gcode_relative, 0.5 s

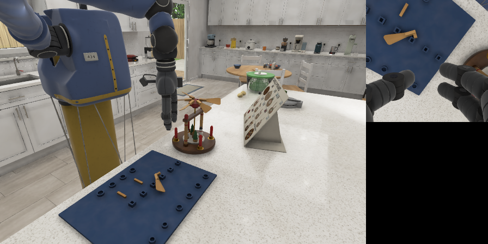R 789 -101 234, -3 6 -100, -65 76 6, 32, tips 0 -28 176, 15 26 178, -15 26 178. Base. Camera 1274 -556 530, -62 67 -42, 73 68 0

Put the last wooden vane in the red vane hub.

G91 G1 X11.5 Y-25.8 Z-24.7 A-0.3 B0.2 C-19.9 S34.3
